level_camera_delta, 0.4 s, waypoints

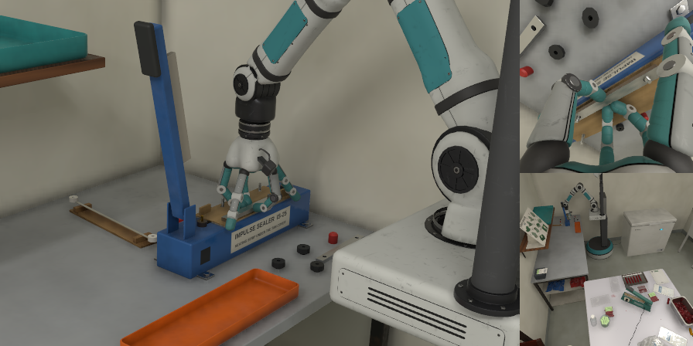R 11 622 1555, 0 100 0, -80 0 60, 14, tips 0 -15 132, 107 -35 135, 7 13 133, -7 13 132, -104 -34 137. Base. Camera 1498, 2 33 94, 100 -5 0

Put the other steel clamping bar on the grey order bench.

R501493500501500499486t500511492i493502506m497490493r504491493l507503505 B500500500
